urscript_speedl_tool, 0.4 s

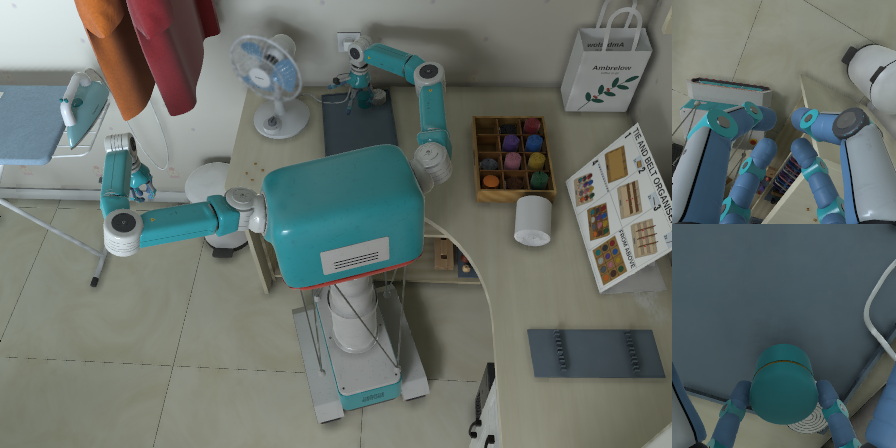R -29 1535 1648, -11 99 -4, 31 8 95, 126, tips 0 -105 99, 104 0 100, 0 42 124, -43 0 124. L -679 1424 1157, 0 100 -1, -92 0 39, 20, tips 0 17 123, 17 0 123, 0 -17 123, -17 0 123. Base. Camera 1621, -6 81 58, 100 7 0

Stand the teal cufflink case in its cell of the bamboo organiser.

speedl(in_tool([-0.229, -0.014, -0.047, 0.02, -0.01, -0.07]), a=5) # right
rq_move(14) # right
set_thumb([0.000, 0.000, 0.000]) # right
set_index([0.000, 0.000, 0.000]) # right
set_middle([0.000, 0.000, 0.000]) # right
set_ring([0.000, 0.000, 0.000]) # right
speedl(in_tool([0.000, 0.000, 0.000, 0.00, 0.00, 0.00]), a=5) # left
rq_move(215) # left
set_thumb([0.000, 0.000, 0.000]) # left
set_index([0.000, 0.000, 0.000]) # left
set_middle([0.000, 0.000, 0.000]) # left
set_ring([0.000, 0.000, 0.000]) # left
set_base([0.000, 0.000, 0.000])
